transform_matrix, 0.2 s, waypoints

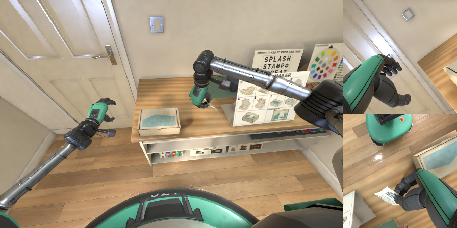R 472 -227 1008, 30 -66 -69, -29 62 -73, 0, tips 14 41 124, 23 53 124, 6 53 125, -10 43 56, -22 42 51. L 516 251 952, 63 -8 -77, -76 10 -64, 62, tips 15 -9 124, 21 -85 125, 4 -85 126, -12 -86 121, -28 -88 110. Base. Head -6 48. Camera 94 -8 1399, 64 -7 -77, -11 -99 0
right matrix: -0.908 -0.293 0.300 0.472 -0.419 0.619 -0.664 -0.227 0.009 -0.728 -0.685 1.008; gripper: 0.000; thumb: 0.014 0.041 0.124; index: 0.023 0.053 0.124; middle: 0.006 0.053 0.125; ring: -0.010 0.043 0.056; little: -0.022 0.042 0.051
left matrix: -0.126 -0.764 0.632 0.516 -0.992 0.100 -0.077 0.251 -0.004 -0.637 -0.771 0.952; gripper: 0.062; thumb: 0.015 -0.009 0.124; index: 0.021 -0.085 0.125; middle: 0.004 -0.085 0.126; ring: -0.012 -0.086 0.121; little: -0.028 -0.088 0.110
base: 0.000 0.000 0.000
head: -0.106 0.839

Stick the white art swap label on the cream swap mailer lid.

right matrix: -0.817 -0.394 0.420 0.478 -0.576 0.556 -0.598 -0.189 0.002 -0.731 -0.682 1.006; thumb: 0.014 0.048 0.121; index: 0.022 0.050 0.123; middle: 0.006 0.050 0.123; ring: -0.010 0.044 0.055
left matrix: -0.281 -0.800 0.531 0.507 -0.958 0.267 -0.105 0.233 -0.058 -0.538 -0.841 0.951; gripper: 0.061; ring: -0.013 -0.086 0.122
base: 0.000 0.000 -0.001
